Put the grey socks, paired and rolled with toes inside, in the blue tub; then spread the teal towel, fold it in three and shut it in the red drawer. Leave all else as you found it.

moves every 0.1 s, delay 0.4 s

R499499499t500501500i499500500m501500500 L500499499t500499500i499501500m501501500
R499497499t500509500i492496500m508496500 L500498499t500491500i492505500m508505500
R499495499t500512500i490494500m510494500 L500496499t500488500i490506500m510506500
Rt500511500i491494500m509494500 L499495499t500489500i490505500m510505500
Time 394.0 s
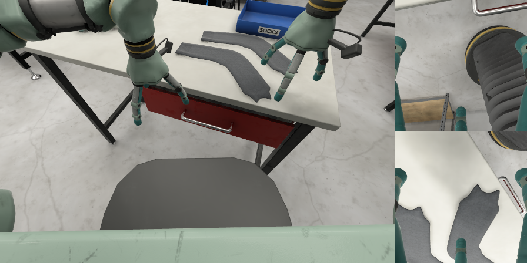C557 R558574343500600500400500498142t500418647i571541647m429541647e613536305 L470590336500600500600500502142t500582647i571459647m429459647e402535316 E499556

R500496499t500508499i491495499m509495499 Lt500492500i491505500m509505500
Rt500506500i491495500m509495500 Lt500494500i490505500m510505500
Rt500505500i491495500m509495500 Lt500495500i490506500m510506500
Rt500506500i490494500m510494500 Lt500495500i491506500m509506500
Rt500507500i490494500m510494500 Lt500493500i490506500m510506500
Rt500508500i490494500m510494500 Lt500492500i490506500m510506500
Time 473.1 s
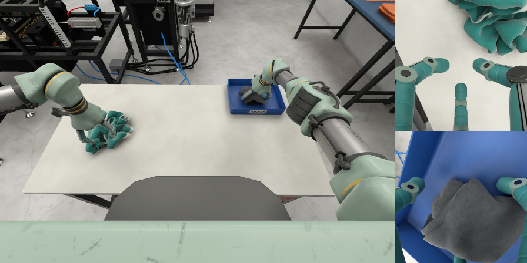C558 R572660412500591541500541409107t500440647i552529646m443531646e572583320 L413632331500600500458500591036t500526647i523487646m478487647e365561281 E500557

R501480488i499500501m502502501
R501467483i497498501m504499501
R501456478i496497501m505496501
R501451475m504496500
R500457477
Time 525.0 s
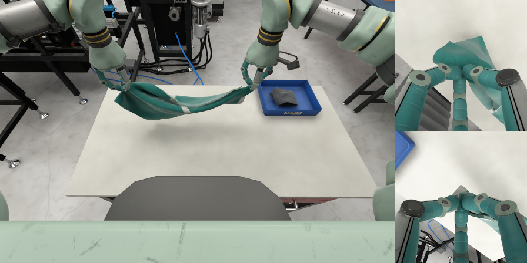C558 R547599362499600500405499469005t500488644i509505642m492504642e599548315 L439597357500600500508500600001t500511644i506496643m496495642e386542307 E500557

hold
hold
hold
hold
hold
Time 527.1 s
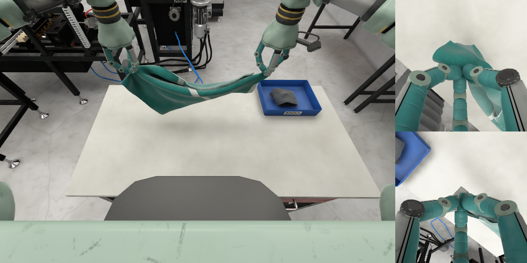C558 R555590366500600500405500469005t500488644i509505642m492504642e601540313 L444590367500600500508500600001t500511644i506496643m496495642e397536314 E500557

hold
hold
hold
R501497495 L499497495
R502495491 L498495491
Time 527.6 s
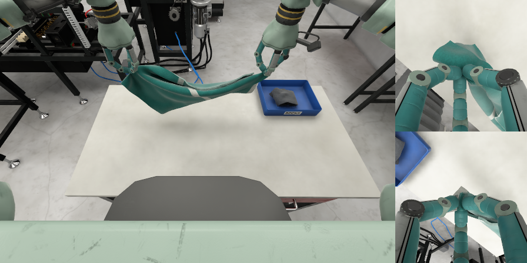C558 R555590366500600500405500469005t500488644i509505642m492504642e601540313 L444590367500600500508500600001t500511644i506496643m496495642e397536314 E500557

R503491484 L497492484
R504489477500499500500 L496490477
R504487467 L495489467
R504487459500498500500 L495489458
R504488450500497500500 L495489449
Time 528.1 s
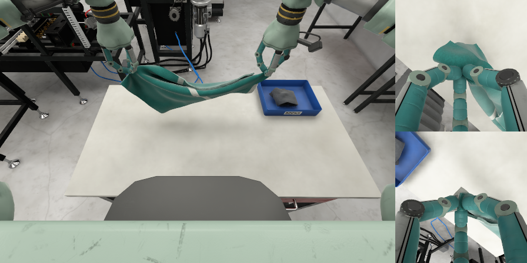C558 R555590365500600500405500469005t500488644i509505642m492504642e602540313 L444589365500600500508500600001t500511644i506496643m496495642e397536313 E500557

R504490443500496500500 L495490443
R503493438500495500500 L496493438
R502496436499494500500 L497496436
R501498438499494500500 L499498438
R501499442499495500500 L499500442
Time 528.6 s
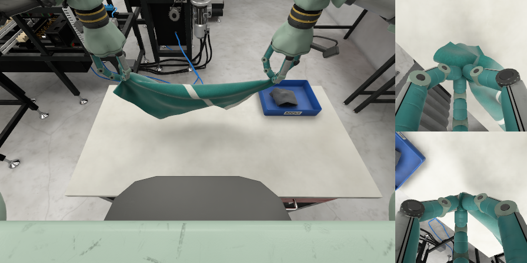C558 R557586351500600500406500467005t500488644i509505642m492504642e609538307 L442585351500600501508499600001t500511644i506496643m496495642e389535307 E500557

R500499450499496500500t500520488 L500500450
R500500459499496500500 L499500459
R500499469 L500499469
R500499478m523487483 L500499478
R500499487500499500500 L500499487
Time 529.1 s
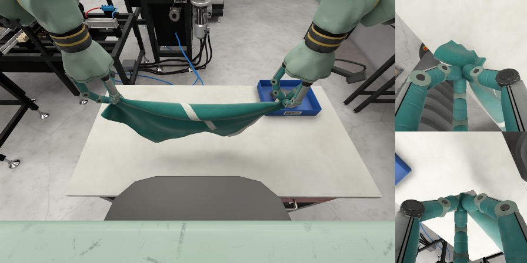C558 R557584329500600501408500460005t500488644i509505642m492504642e619540299 L441584330500600501508499600001t500511644i506496643m496495642e379536299 E500557

R500499493
L500499497499500500500
L500499498
hold
hold
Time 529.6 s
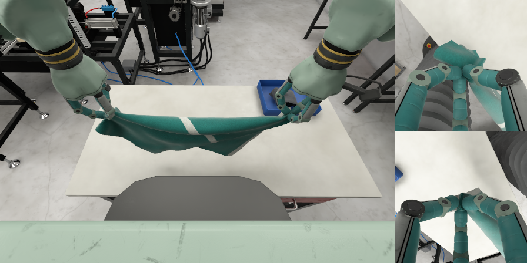C558 R557585317500600500410500457005t500488644i509505643m492504642e622540296 L441584317500600500508500600001t500511644i506496643m496495642e375537296 E500557

hold
hold
hold
hold
hold
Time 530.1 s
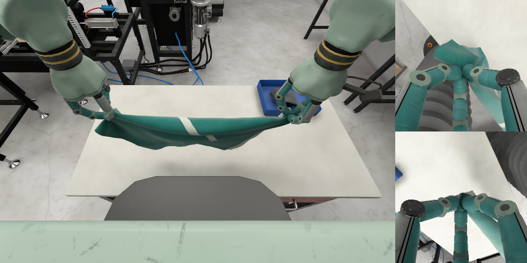C558 R557585317500600500410500457005t500488644i509505643m492504642e622541295 L441585317500600500508500600001t500511644i506496643m496495642e375537296 E500557

hold
hold
hold
hold
hold
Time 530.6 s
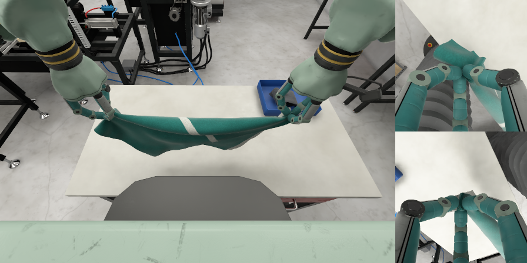C558 R557585317500600500410500457005t500488644i509505643m492504642e622540295 L441585317500600500508500600001t500511644i506496643m496495642e375537296 E500557

hold
hold
hold
hold
hold
